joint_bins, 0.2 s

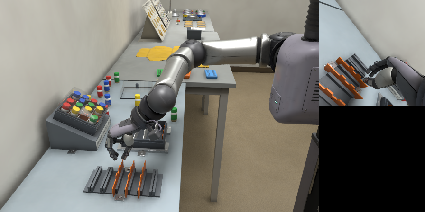R joints 86 10 84 91 -137 -80 88, 535 112 71, 9 -1 -100, 100 -1 9, 9, tips 12 29 105, 20 50 105, 5 50 105, -8 34 55. Torso joints 724. Base. Camera 367 752 533, 9 -90 -43, -100 -9 0

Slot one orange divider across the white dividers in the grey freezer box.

125 124 129 123 126 128 128 28 128 128 128 128 128 128 128 128 128 128 128 128 126 128 128 128
